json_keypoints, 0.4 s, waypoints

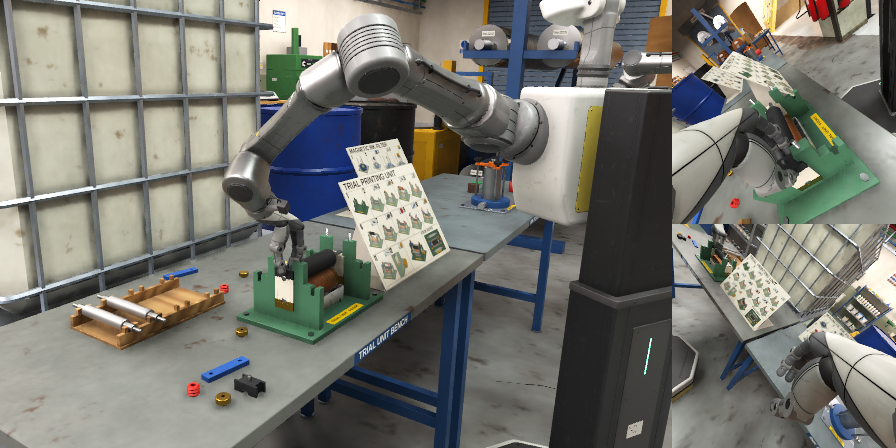R 407 -447 351, 0 0 -100, 57 82 0, 34, tips 14 26 134, 25 76 136, 7 76 136, -11 76 131. L 228 633 135, 0 -1 -100, -55 84 -1, 20, tips 16 -32 134, 26 -68 135, 8 -68 135, -11 -47 60. Base. Camera -851 1033 539, 87 -41 -26, -42 -91 2
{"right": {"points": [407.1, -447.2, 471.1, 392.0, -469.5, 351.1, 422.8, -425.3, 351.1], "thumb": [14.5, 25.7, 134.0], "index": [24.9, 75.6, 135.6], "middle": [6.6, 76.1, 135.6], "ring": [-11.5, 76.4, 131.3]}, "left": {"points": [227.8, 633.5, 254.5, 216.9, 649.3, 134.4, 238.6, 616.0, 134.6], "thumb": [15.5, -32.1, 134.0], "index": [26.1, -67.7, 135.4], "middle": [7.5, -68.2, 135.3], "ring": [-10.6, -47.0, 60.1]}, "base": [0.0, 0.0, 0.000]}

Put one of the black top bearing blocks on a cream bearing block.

{"right": {"points": [406.9, -447.5, 471.1, 391.8, -469.8, 351.1, 422.6, -425.6, 351.1], "thumb": [14.8, 25.8, 134.0], "middle": [6.6, 75.6, 135.6]}, "left": {"points": [227.8, 633.2, 254.1, 215.9, 650.7, 134.0, 239.5, 614.4, 134.2], "thumb": [15.5, -31.1, 134.0], "index": [25.8, -69.9, 135.6], "middle": [7.0, -69.6, 135.3], "ring": [-10.6, -46.3, 60.4]}, "base": [0.0, -0.1, 0.000]}
